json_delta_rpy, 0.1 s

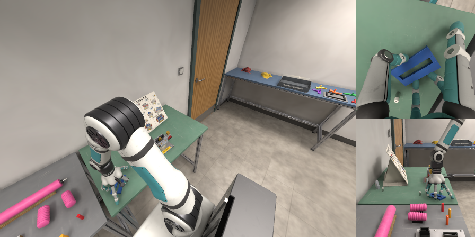R 471 86 14, 0 0 -100, 77 64 0, 60, tips 0 -37 146, 101 -33 139, 22 31 146, -22 31 146, -100 -32 139. Base. Camera -7 119 771, 47 -63 -63, -80 -60 0

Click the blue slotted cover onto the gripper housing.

{"arm": {"position": {"x": 0.0, "y": -1.3, "z": 8.0}, "grip": 0.28, "little": {"little_x": 2.0, "little_y": 0.7, "little_z": 1.2}}}
